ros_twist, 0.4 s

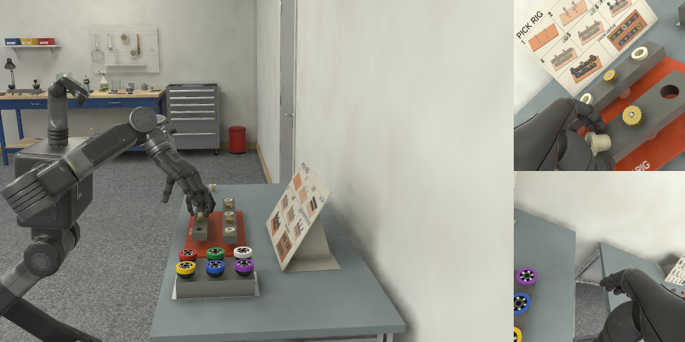R 474 -432 321, 0 0 -100, 88 -47 0, 96, tips 15 -12 123, 21 106 124, 4 106 125, -13 107 122, -28 104 102. L 479 120 88, 1 1 -100, -100 7 -1, 40, tips 15 -18 124, 23 -73 125, 6 -75 125, -10 -41 60, -22 -40 54. Base. Camera 579 -1568 706, 7 96 -26, 100 -7 -1

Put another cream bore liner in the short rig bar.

right_twist: {linear: {x: 0.002, y: 0.000, z: -0.001}, angular: {x: 0.00, y: 0.00, z: 0.00}}
right_gripper: {position: 0.096}
right_thumb: {thumb_x: 0.000, thumb_y: 0.000, thumb_z: 0.000}
right_index: {index_x: 0.000, index_y: 0.000, index_z: 0.000}
right_middle: {middle_x: 0.000, middle_y: 0.000, middle_z: 0.000}
right_ring: {ring_x: 0.000, ring_y: 0.000, ring_z: 0.000}
right_little: {little_x: 0.000, little_y: 0.000, little_z: 0.000}
left_twist: {linear: {x: 0.003, y: 0.007, z: 0.041}, angular: {x: -0.02, y: 0.01, z: 0.00}}
left_gripper: {position: 0.047}
left_thumb: {thumb_x: -0.001, thumb_y: -0.001, thumb_z: 0.001}
left_index: {index_x: 0.000, index_y: -0.014, index_z: 0.001}
left_middle: {middle_x: 0.000, middle_y: -0.012, middle_z: 0.003}
left_ring: {ring_x: 0.000, ring_y: 0.000, ring_z: 0.003}
left_little: {little_x: -0.002, little_y: -0.002, little_z: 0.000}
cmd_vel: {linear: {x: 0.000, y: 0.000}, angular: {z: 0.000}}
